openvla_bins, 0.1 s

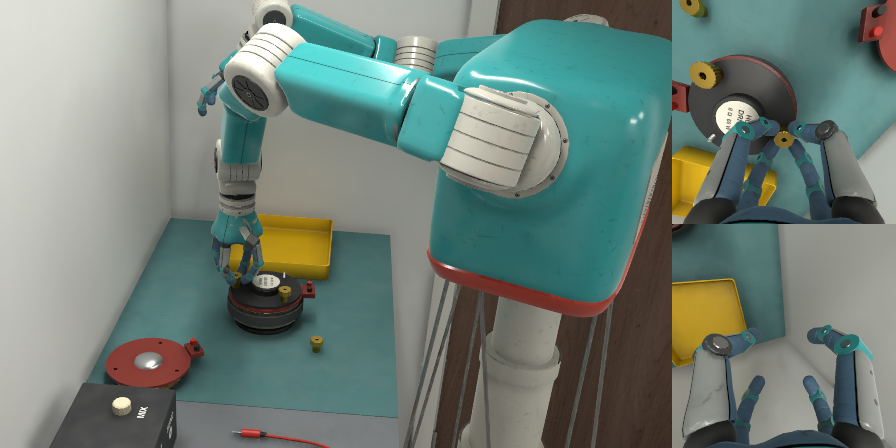R -214 -210 1544, -47 75 46, -53 -66 54, 70, tips 0 -42 124, 41 0 123, 0 42 123, -42 0 123. L -172 88 1421, -6 90 44, -40 38 -83, 18, tips 0 15 123, 16 0 123, 0 -16 123, -16 0 124. Base. Camera 801, 7 -90 -44

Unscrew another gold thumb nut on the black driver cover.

128 128 128 128 128 128 141 128 128 128 128 128 128 128 128 128 128 128 128 128 128 127 126 168 148 48 128 129 128 129 128 128 128 127 128 127 128 128 128 128 128
